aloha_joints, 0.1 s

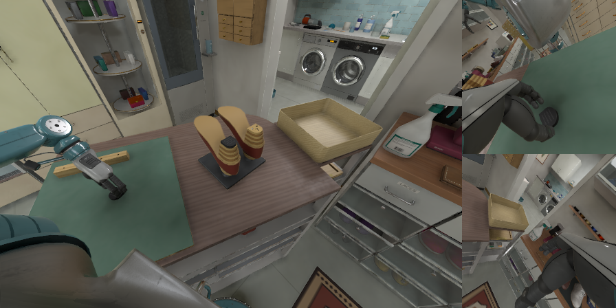R joints 144 74 -94 108 95 -95 34, 420 -379 403, 0 0 -100, 100 0 0, 96, tips 15 -12 123, 21 106 124, 4 106 125. L joints 119 110 -125 92 118 -86 -106, 236 524 42, 0 0 -100, -8 100 0, 49, tips 15 -15 125, 24 -79 125, 6 -79 125. Torso joints 331. Base. Head 27 45. Camera 133 36 510, 64 32 -70, 45 -89 0
[2.069, 1.923, -2.174, 1.604, 2.064, -1.497, -1.856, 0.51, 0.015, -0.015, 0.125, 0.024, -0.079, 0.125, 0.006, -0.079, 0.125, 2.507, 1.298, -1.642, 1.881, 1.650, -1.656, 0.586, 1.00, 0.015, -0.012, 0.123, 0.021, 0.106, 0.124, 0.004, 0.106, 0.125, 0.331, 0.000, 0.000, 0.000, 0.463, 0.778]

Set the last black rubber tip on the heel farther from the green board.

[2.070, 1.900, -2.227, 1.580, 2.079, -1.453, -1.886, 0.38, 0.015, -0.022, 0.124, 0.023, -0.076, 0.125, 0.006, -0.076, 0.125, 2.507, 1.298, -1.642, 1.881, 1.650, -1.656, 0.587, 1.00, 0.015, -0.012, 0.123, 0.021, 0.106, 0.124, 0.004, 0.106, 0.125, 0.331, 0.000, 0.000, 0.000, 0.461, 0.777]
